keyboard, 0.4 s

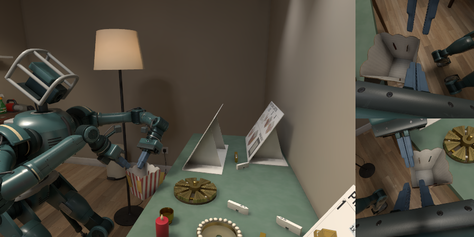R -216 377 847, 46 76 46, 78 -9 -63, 20. L -168 410 910, -41 71 -57, -74 11 67, 1. Base. Camera 1291, 0 22 98, 100 1 0

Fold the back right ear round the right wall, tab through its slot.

R> d15 f28 w23 i1 e2 l2 L> x1
